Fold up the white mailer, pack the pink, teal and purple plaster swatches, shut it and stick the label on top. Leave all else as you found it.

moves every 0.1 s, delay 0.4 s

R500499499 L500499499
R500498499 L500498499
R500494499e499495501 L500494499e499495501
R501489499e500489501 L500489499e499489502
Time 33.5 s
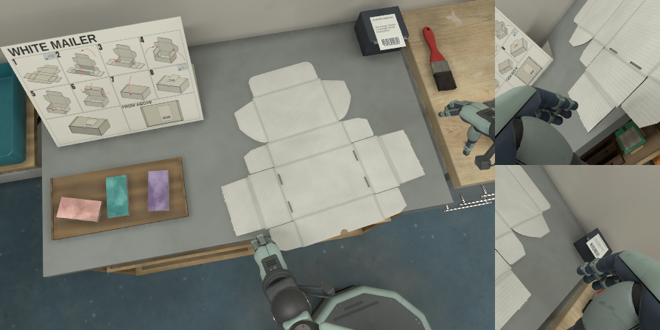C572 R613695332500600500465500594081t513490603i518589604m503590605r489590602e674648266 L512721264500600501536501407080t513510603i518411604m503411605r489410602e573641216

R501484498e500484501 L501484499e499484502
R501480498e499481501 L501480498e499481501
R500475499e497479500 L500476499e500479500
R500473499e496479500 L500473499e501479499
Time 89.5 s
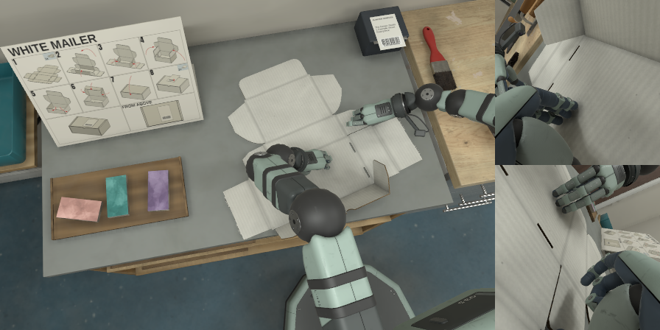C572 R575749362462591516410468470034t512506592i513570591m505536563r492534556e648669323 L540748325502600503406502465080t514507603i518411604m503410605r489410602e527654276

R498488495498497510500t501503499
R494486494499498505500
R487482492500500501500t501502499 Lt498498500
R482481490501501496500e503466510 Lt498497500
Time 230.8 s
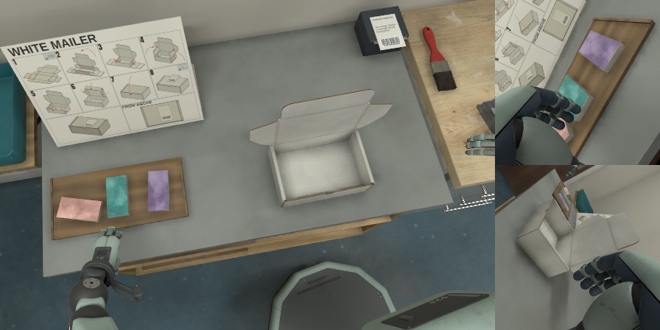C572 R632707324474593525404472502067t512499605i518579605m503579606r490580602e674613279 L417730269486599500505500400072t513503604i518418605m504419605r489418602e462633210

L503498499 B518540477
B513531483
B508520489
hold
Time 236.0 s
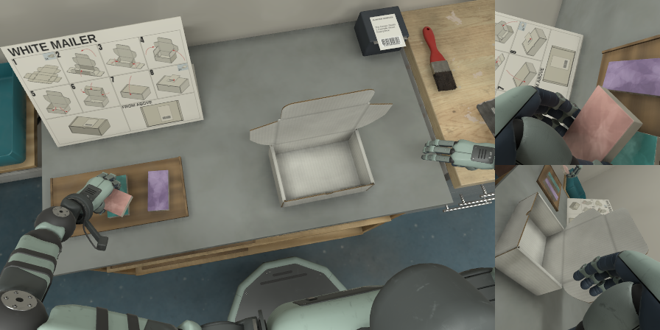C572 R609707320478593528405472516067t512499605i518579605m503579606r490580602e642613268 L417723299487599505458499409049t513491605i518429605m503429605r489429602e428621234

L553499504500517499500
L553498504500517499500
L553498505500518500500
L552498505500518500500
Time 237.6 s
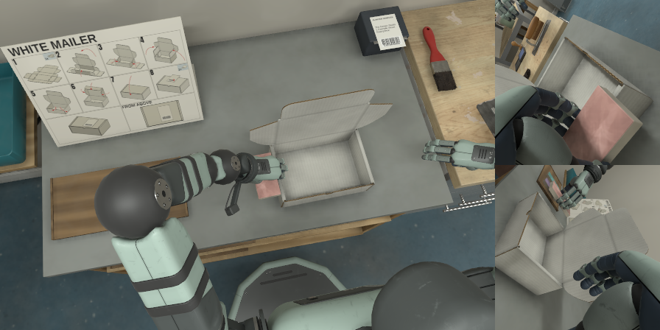C572 R609707320477593528405472516067t512499605i518579605m503579606r490580602e642613268 L511722314496599513402499479049t513491605i518429605m503429605r489429602e463616272

L542511512
L534518509
L518513504
L504503501
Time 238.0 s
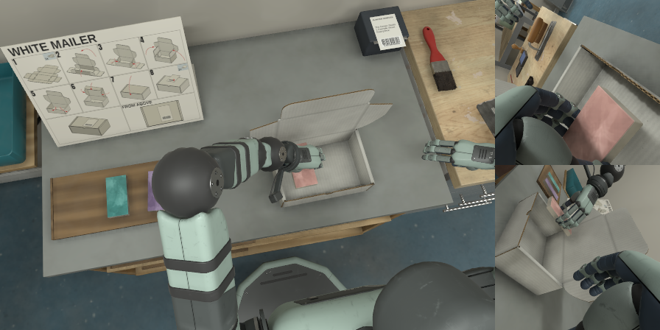C572 R609707320477593528405472516067t512499605i518579605m503579606r490580602e642613268 L534723321496599513402499479049t513491605i517430605m503429605r489429602e479619280

hold
hold
L499499498
hold
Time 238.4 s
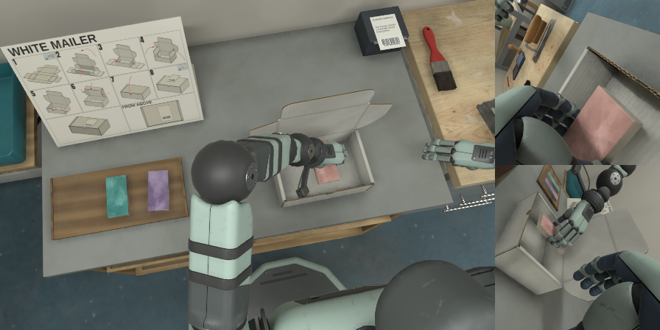C572 R609707320477593528405472516067t512499605i518579605m503579606r490580602e641613268 L546728325497599513402499478049t513491605i517430605m503429605r489429602e490626285

L499500499
L498500499
hold
L498499498
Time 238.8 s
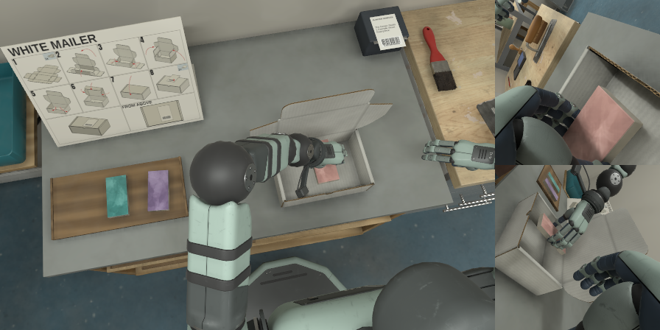C572 R609707320477593528405472516067t512499605i518579605m503579606r490580602e641613268 L546728325497599513402500478049t513491605i517430605m503429605r489429602e490626285

hold
hold
L499515499
L499531499
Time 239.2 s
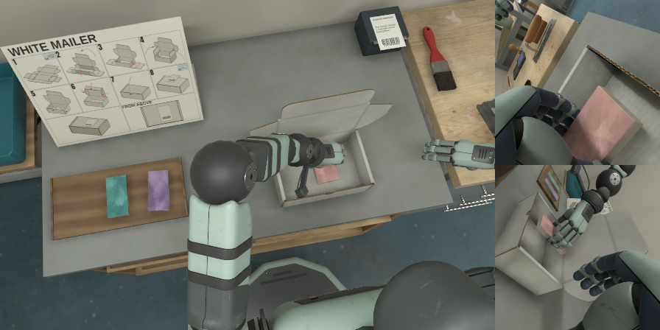C572 R609707320477593528405472516067t512499605i518579605m503579606r490580602e641613268 L545729325497599513402500479049t513491605i517430605m503429605r489429602e490626285

L499536499
L499532499501501499500
L499524498
L499515498t499480497i500511499m501506499r500503500
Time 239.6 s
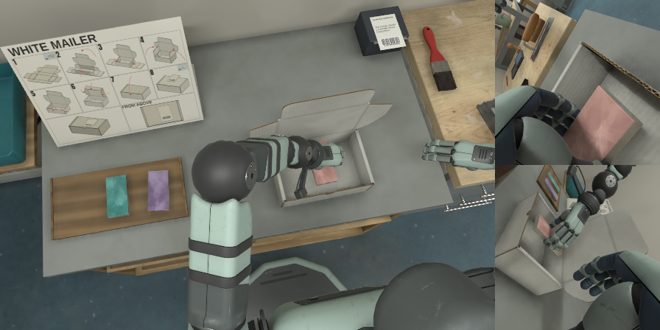C572 R609707320477593528405472516067t512499605i518579605m503579606r490580602e641613268 L545734325497599513402500478049t513491605i517430605m503429605r489429602e490628286

L499507498t499493500i500504500m500502500r500501500
Lt500501500i500499500m500499500r500499500
hold
Li500499500m500499500r500499500
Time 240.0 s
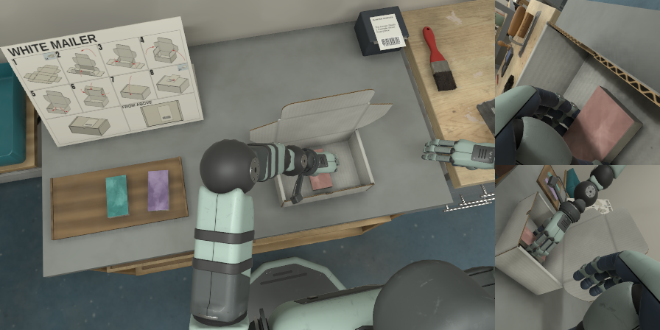C572 R609707320477593528405472516067t512499605i518579605m503579606r490580602e641613268 L545746325497599514402500479049t513491605i517430605m503429605r489429602e491640291

Lt501500500i500499500m500499500r500499500
Lt500502500i500497500m500497500r500497500
Lt500507500i500493500m500494500r500493500
Lt499508500i500493500m500493500r500493500
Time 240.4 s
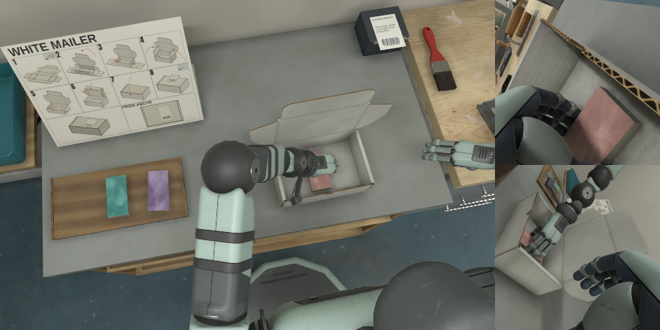C572 R609707320477593528405472516067t512499605i518579605m503579606r490580602e641613268 L545748325497599514402500479053t513494605i517428605m503428605r489428602e491642291

Lt500505500i500496500m500496500
Lt500501500
hold
hold
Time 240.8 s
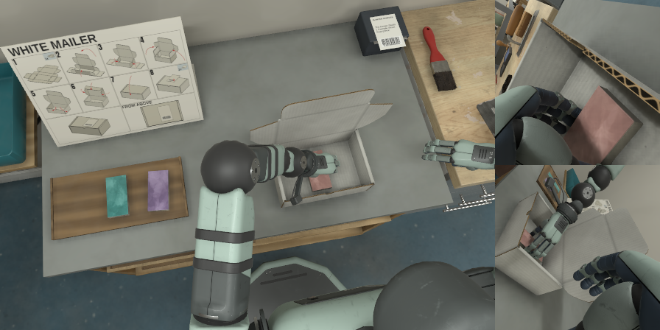C572 R609707320477593528405472516067t512499605i518579605m503579606r490580602e641613268 L545748325497599514402500479061t513498605i518423605m503424605r489423602e491642291

L499486499t500502500i500498500m500498500r500498500
L499471499e495479493
L499459499e493470489
L496453498
L483458497
L469470495
